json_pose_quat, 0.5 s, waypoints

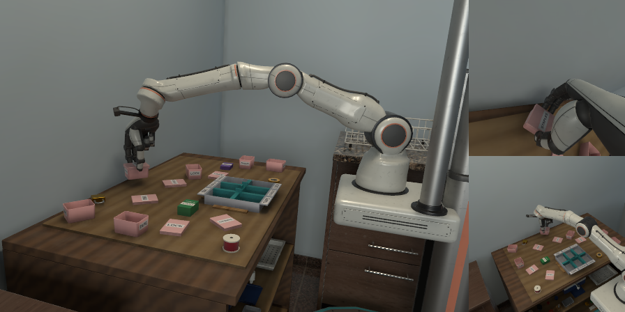R 887 110 91, 0 0 -100, 75 -66 0, 53, tips 21 28 176, 34 103 178, 9 103 178, -14 61 79, -31 60 72. Base. Camera 154 1229 459, 30 -92 -25, -95 -32 4
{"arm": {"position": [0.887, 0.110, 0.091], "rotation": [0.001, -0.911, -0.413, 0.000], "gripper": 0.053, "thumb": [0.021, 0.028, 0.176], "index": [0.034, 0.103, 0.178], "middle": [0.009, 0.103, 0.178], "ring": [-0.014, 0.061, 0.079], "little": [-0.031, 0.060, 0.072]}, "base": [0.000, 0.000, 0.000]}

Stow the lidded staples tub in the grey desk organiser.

{"arm": {"position": [0.857, 0.093, 0.119], "rotation": [0.001, -0.925, -0.380, 0.001], "gripper": 0.038, "thumb": [0.024, 0.061, 0.168], "index": [0.032, 0.087, 0.174], "middle": [0.008, 0.087, 0.173], "ring": [-0.015, 0.061, 0.079], "little": [-0.031, 0.059, 0.072]}}
